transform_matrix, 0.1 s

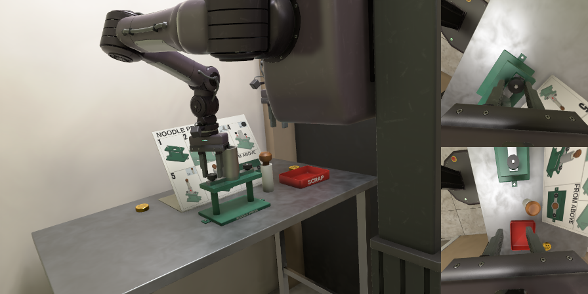R 461 -232 248, 0 0 -100, 100 0 0, 44. L 470 52 144, 0 0 -100, 86 50 0, 40. Base. Camera -364 579 421, 81 -55 -20, -58 -81 -11
right matrix: 0.004 1.000 0.002 0.461 1.000 -0.004 0.004 -0.232 0.004 0.002 -1.000 0.248; gripper: 0.044
left matrix: -0.505 0.863 0.001 0.470 0.863 0.505 0.003 0.052 0.002 0.002 -1.000 0.144; gripper: 0.040
base: 0.000 0.000 0.000

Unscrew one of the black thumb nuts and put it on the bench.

left matrix: -0.027 1.000 0.001 0.470 1.000 0.027 0.003 0.052 0.003 0.001 -1.000 0.145
